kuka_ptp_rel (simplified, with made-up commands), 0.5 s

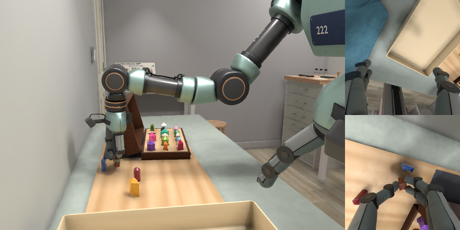R joints 33 3 67 -5 -97 70, 596 -295 52, 4 -13 -99, 29 -95 14, 9, tips 0 -14 145, 12 12 146, -12 13 146. L joints 0 48 130 68 -107 157, 364 282 189, 0 -26 -97, 50 -84 22, 126, tips 0 75 145, 12 -74 147, -12 -74 147. Torso joints 763. Base. Camera 566 505 348, -17 -96 -21, -99 17 0

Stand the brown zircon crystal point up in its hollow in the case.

R: PTP_REL {A1 -4.70, A2 1.17, A3 18.01, A4 1.37, A5 -10.80, A6 -3.08}
R: GRIP(0.0)
R: SET_middle({middle_x 0.0, middle_y -0.9, middle_z 0.8})
L: PTP_REL {A1 -0.03, A2 0.04, A3 0.09, A4 0.03, A5 0.02, A6 0.07}
